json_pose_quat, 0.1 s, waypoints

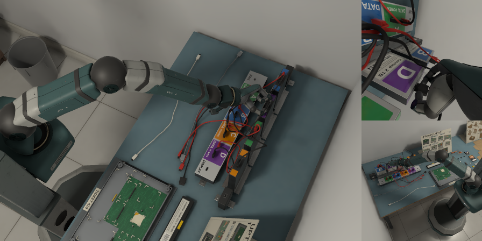R 552 -618 161, -1 -88 -48, 100 1 -4, 9, tips 18 30 107, 18 63 108, 6 45 63. Base. Camera -136 -764 1431, 36 28 -89, 49 -87 -7
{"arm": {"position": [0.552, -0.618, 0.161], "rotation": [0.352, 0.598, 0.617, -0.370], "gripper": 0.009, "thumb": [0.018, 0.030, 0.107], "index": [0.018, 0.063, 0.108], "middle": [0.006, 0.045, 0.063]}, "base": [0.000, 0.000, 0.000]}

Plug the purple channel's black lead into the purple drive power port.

{"arm": {"position": [0.553, -0.618, 0.161], "rotation": [0.353, 0.597, 0.619, -0.368], "gripper": 0.000, "thumb": [0.018, 0.035, 0.105], "index": [0.018, 0.057, 0.106], "middle": [0.006, 0.044, 0.063]}, "base": [0.001, 0.000, 0.000]}
